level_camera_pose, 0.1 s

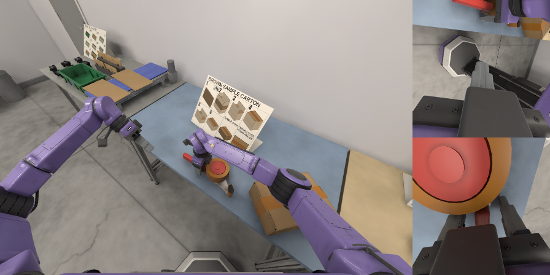R -21 672 396, 0 100 0, -46 0 -89, 60. L -224 487 372, 61 77 -21, 59 -61 -53, 0. Base. Head 0 49. Camera 692, 0 75 66, 100 0 0
R495668349500600500454500411060 L444622343561577479559439447000 B500500500 E500500

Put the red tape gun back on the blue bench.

R495665349500600500454500411070 L444622343561577479559439447040
